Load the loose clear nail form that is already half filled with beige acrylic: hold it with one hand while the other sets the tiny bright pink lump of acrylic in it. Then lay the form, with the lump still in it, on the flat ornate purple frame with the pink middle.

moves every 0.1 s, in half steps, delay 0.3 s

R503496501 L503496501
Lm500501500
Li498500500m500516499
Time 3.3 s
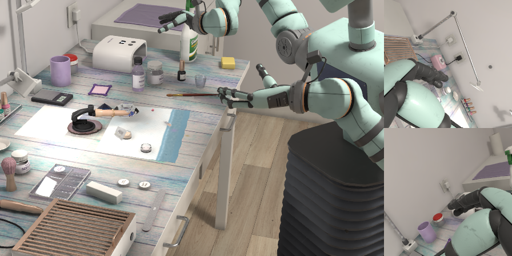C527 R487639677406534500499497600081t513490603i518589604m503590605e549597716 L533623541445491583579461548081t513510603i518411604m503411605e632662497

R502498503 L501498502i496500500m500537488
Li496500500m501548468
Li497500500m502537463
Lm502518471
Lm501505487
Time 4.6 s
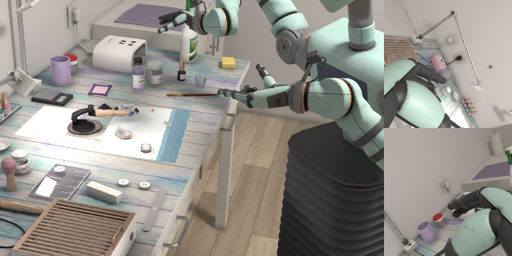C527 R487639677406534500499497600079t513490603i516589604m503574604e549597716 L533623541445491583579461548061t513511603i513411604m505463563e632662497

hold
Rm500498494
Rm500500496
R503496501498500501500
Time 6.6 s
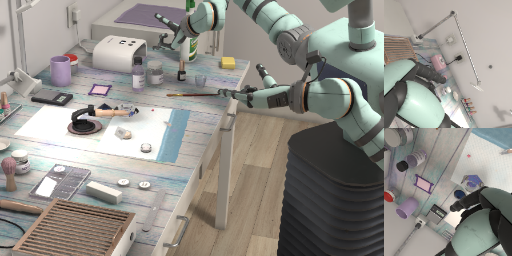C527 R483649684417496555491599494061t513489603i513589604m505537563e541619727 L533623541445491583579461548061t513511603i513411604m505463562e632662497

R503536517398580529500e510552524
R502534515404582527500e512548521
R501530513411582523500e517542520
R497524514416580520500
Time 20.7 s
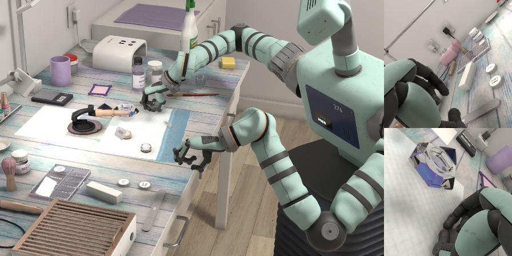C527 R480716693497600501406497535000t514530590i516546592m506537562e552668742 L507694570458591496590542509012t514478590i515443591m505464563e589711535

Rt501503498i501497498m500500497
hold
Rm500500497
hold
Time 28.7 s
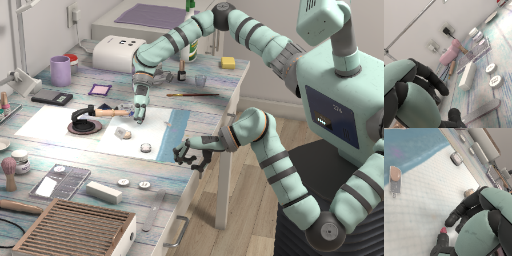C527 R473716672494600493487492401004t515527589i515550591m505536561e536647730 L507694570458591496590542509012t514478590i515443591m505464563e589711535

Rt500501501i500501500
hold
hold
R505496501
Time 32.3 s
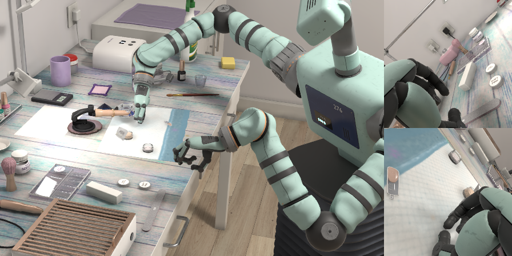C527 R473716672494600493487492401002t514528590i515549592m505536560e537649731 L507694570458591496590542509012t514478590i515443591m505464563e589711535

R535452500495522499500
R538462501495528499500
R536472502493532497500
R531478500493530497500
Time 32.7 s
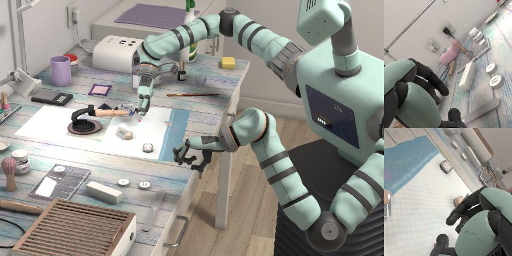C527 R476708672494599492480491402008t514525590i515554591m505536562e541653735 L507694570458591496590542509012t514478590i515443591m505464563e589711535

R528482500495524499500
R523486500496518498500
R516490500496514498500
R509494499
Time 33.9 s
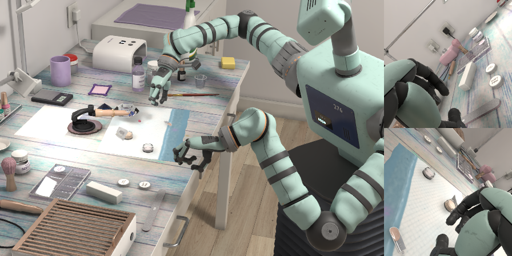C527 R486701672493599488451486414008t514525590i515554591m505536562e556657744 L507694570458591496590542509012t514478590i515443591m505464563e589711535

hold
hold
R497496499504496502500
R490498499507492508500
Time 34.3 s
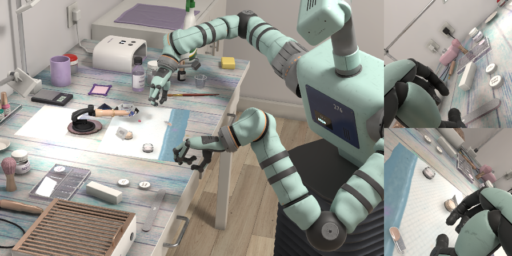C527 R486701672493599488451486414008t514525590i515554591m505536562e556657744 L507694570458591496590542509012t514478590i515443591m505464563e589711535

R483500499511488510500
R478500499513484511500
R474500499515482514500
R473502498517482516500
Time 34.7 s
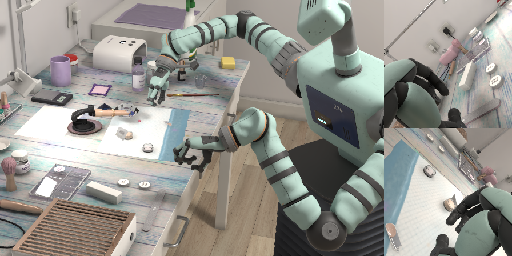C527 R483702672489599492457488411008t514525590i515554591m505536562e553656742 L507694570458591496590542509012t514478590i515443591m505464563e589711535

R476504498514482515500e469480479
R477510500512484512500
R481522500509492506500
R488530500505496504500
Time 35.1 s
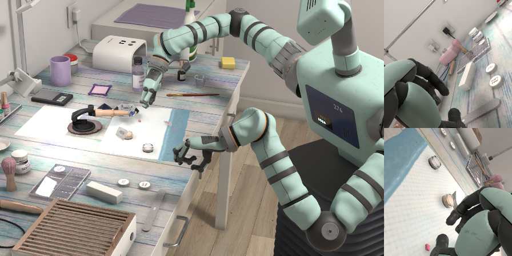C527 R476703672480598501471495404008t514525590i515554591m505536562e547653739 L507694570458591496590542509012t514478590i515443591m505464563e589711535

R494528501
R497520502
R500508500
hold
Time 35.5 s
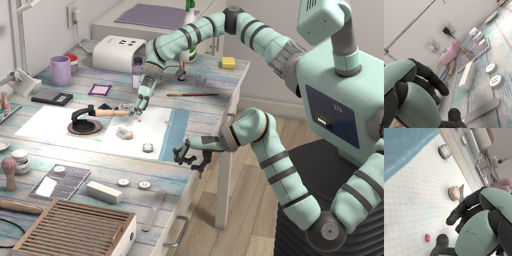C527 R472709673476597504475498403008t514525590i515554591m505536562e544652737 L507694570458591496590542509012t514478590i515443591m505464563e589711535

hold
hold
hold
R500504500t500502500i500497500
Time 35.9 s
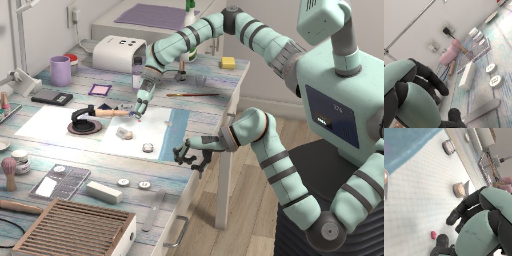C527 R472711673476597504475498403008t514525590i515554591m505536562e543651736 L507694570458591496590542509012t514478590i515443591m505464563e589711535

R498512501i500498500
R498514501m500500498
R500512500t500499500m500501500
R502508499t500500499i500498500m500500499
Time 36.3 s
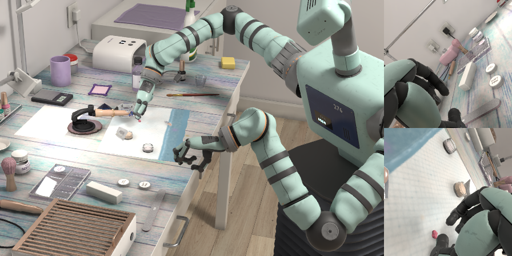C527 R471713673476597504475498403007t514525590i515553592m505536562e543651736 L507694570458591496590542509012t514478590i515443591m505464563e589711535

R503504501t500500501i500499500m500500501
R503500501t500501500i500498499
Rm500500499
Ri500499500m500500501
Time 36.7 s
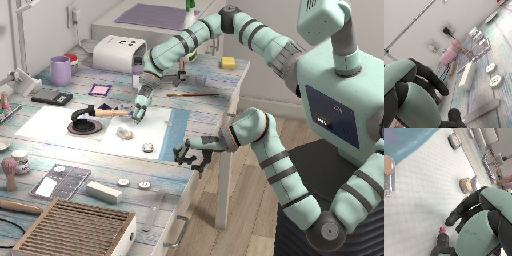C527 R471716673476597504475498403006t514526590i515552592m505537561e541651735 L507694570458591496590542509012t514478590i515443591m505464563e589711535

Ri500499500m500500499
Rt500501500m500500499
Ri500499500m500500498
Ri500499500m500500498
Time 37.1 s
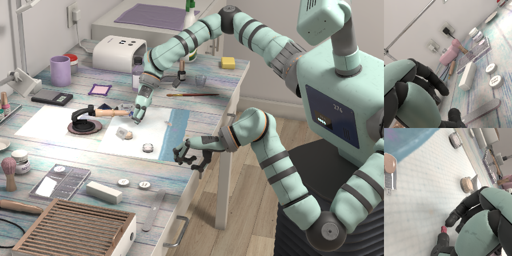C527 R471716673476597504475498403004t514527590i515551591m506536562e541651735 L507694570458591496590542509012t514478590i515443591m505464563e589711535

hold
Rt500501500i500499500
Ri500499500m500500499
hold
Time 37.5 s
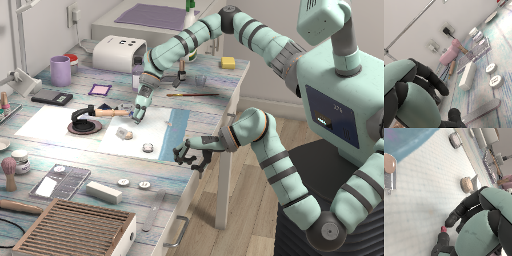C527 R471716673476597504475498403003t514527590i515550591m506536559e541651735 L507694570458591496590542509012t514478590i515443591m505464563e589711535

Rt500501500i500499500
Ri500499500
hold
Rt500501500i500499500
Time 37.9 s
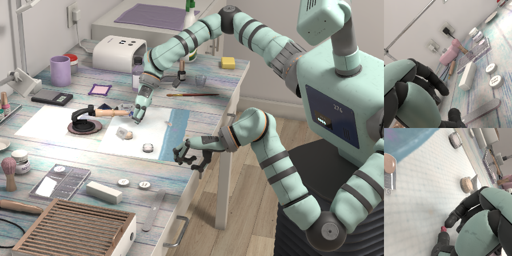C527 R471716673476597504475498403002t514528590i515549591m506536559e541651735 L507694570458591496590542509012t514478590i515443591m505464563e589711535

hold
Ri500499500
Rt500501500
Ri500499500
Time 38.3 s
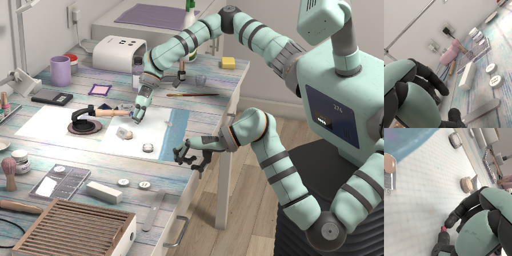C527 R471716673476597504475498403001t514529590i515549591m506536558e541651735 L507694570458591496590542509012t514478590i515443591m505464563e589711535

hold
Ri500499500
Rt500502500
Ri500499500
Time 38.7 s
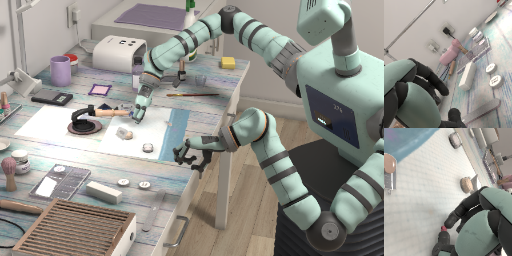C527 R471716673476597504475498403000t514529590i515548591m506536558e541651735 L507694570458591496590542509012t514478590i515443591m505464563e589711535

Rt500502499
Ri500499500
hold
hold
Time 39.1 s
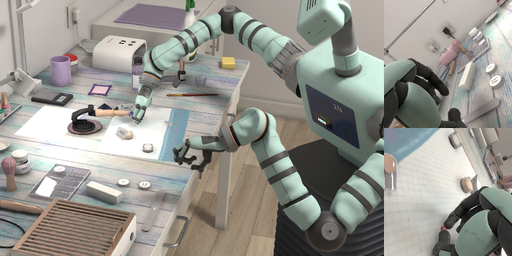C527 R471716673476597504475498403000t514530590i515547591m506536558e541651735 L507694570458591496590542509012t514478590i515443591m505464563e589711535

hold
hold
hold
hold
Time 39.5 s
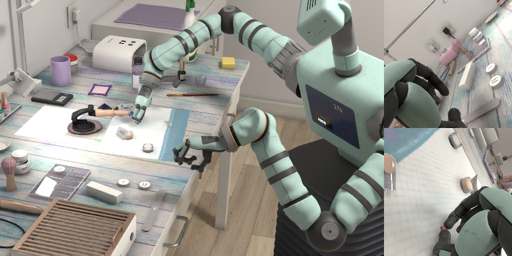C527 R471716673476597504475498403000t514531590i515547591m506536558e541651735 L507694570458591496590542509012t514478590i515443591m505464563e589711535

hold
hold
hold
R504492500
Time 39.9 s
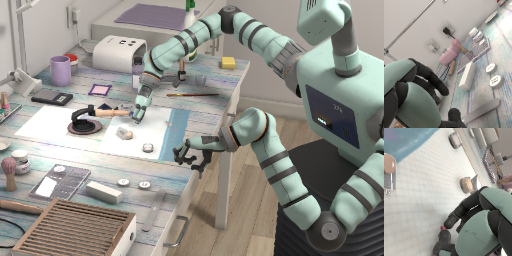C527 R471716673476597504475498403000t514531590i515547591m506536558e541651735 L507694570458591496590542509012t514478590i515443591m505464563e589711535

R506486499
R506480499i500499500
R508478498
R508480498
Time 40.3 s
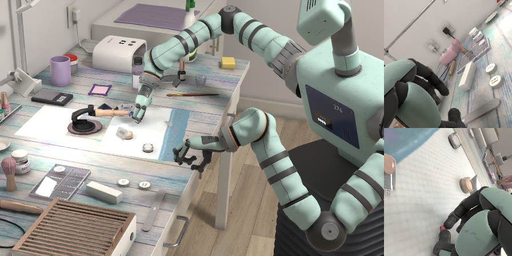C527 R471715673476597504475498403000t514531590i516547591m506536558e542651735 L507694570458591496590542509012t514478590i515443591m505464563e589711535

R507482500t500504501i500496500m500500504
R504488500
hold
Ri500499500
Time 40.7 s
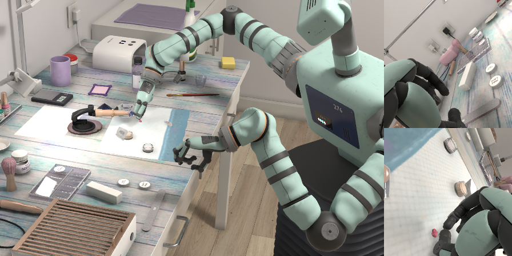C527 R472712673476597504475498403000t514531589i516546591m506536558e543651736 L507694570458591496590542509012t514478590i515443591m505464563e589711535

Rt500501499i500498499m499500500
R503496501499500498500t500499499i500500499
R503498501499498494500t500495500i499505500
R504500500498496489500t500491501i499510500
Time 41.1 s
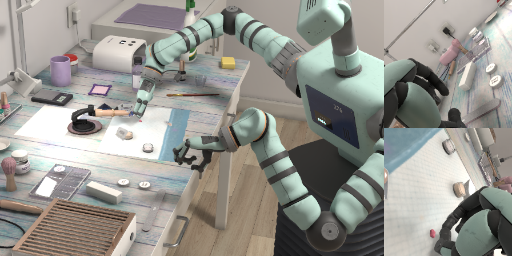C527 R472711673476597504475498403000t514534591i516544592m506536562e543652736 L507694570458591496590542509012t514478590i515443591m505464563e589711535

R503500498496496486500t500491501i499510500
R503500501496496489500t500494500
R503498501498498492500
hold
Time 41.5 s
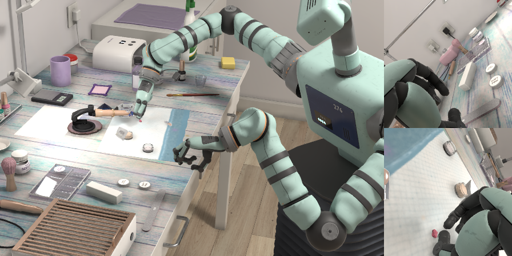C527 R472712673484599502477498403004t514527591i515552592m505536562e541651735 L507694570458591496590542509012t514478590i515443591m505464563e589711535

hold
hold
hold
hold
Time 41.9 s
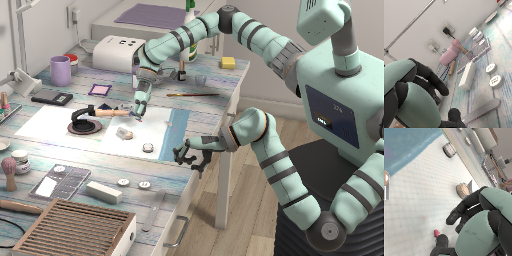C527 R472713673487599501478498402008t514524591i515555592m505536562e540650734 L507694570458591496590542509012t514478590i515443591m505464563e589711535

hold
hold
R504500500t500503500i500497500
R504506500t500502499i500498499
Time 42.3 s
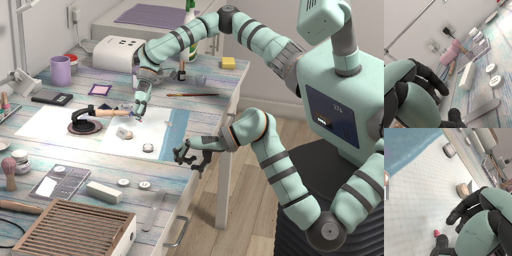C527 R472713673487599501478498402008t514524591i515555592m505536562e540650734 L507694570458591496590542509012t514478590i515443591m505464563e589711535

R503508501t500502500i500498500
R503508501t500500499
R502506499t500501500i500499500m501501499
R503502501t500500501m500501501
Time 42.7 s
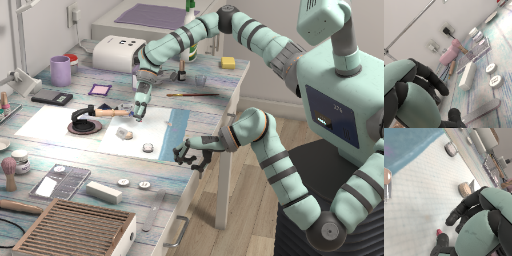C527 R472714673487599501478498402006t514526590i515553591m505536562e540650734 L507694570458591496590542509012t514478590i515443591m505464563e589711535

R504498500t501500500i500498499m500501500
Rm500500499
Ri500499500m500500501
Rt500501500i500499500m500500499
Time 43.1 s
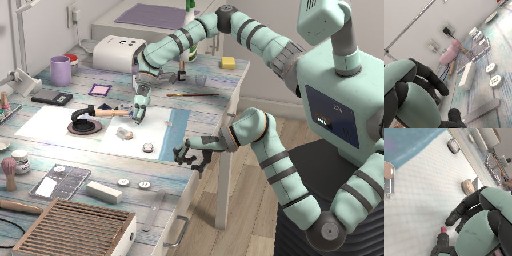C527 R472716673487599501478498402005t514527591i515552591m505537562e539650733 L507694570458591496590542509012t514478590i515443591m505464563e589711535

Rt500501500m500500499
Rm500500498
Rt500501500i500499500m500500498
hold
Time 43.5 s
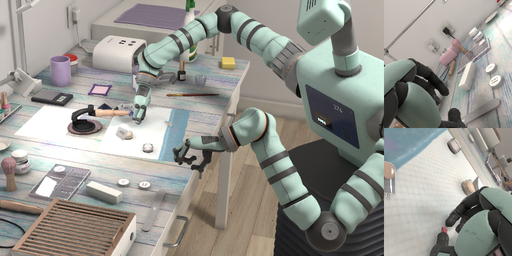C527 R472716673487599501478498402004t515527590i515551591m505537561e539650733 L507694570458591496590542509012t514478590i515443591m505464563e589711535

Rt500501500
Rt500502499i500499499m500500499
Ri500498499
Rm500500498
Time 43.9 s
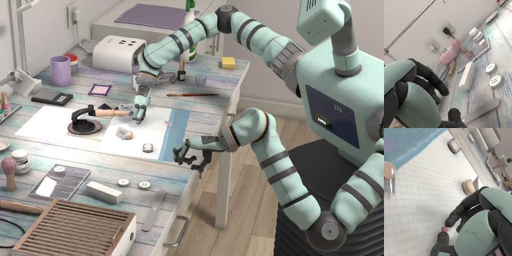C527 R472716673487599501478498402003t515528590i515550591m505537559e539650733 L507694570458591496590542509012t514478590i515443591m505464563e589711535

Rt500501500i500499500
Rt500501501i500499501m500500504
Rt499503501i500497501m500500505
Rt499504501
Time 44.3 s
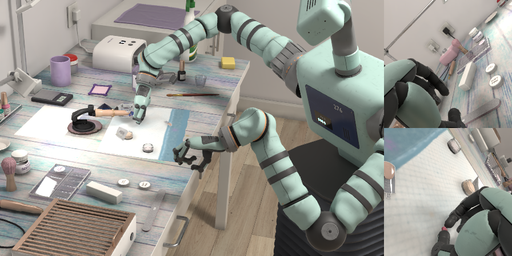C527 R472716673487599501478498402001t515529589i515549590m505537557e539650733 L507694570458591496590542509012t514478590i515443591m505464563e589711535

Ri501496501
Rt500500499i500499500
Rt501503498i501497498m500500499
Ri501496498m500500497
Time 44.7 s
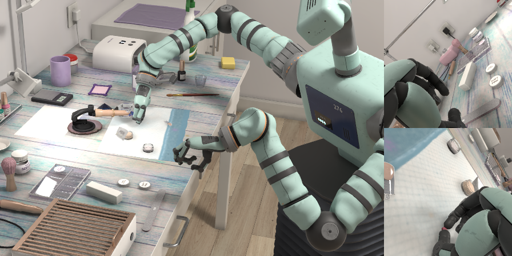C527 R472716673487599501478498402000t514531591i515548592m505537562e539650733 L507694570458591496590542509012t514478590i515443591m505464563e589711535

hold
Ri500496499m500500497
Rm500500497
hold
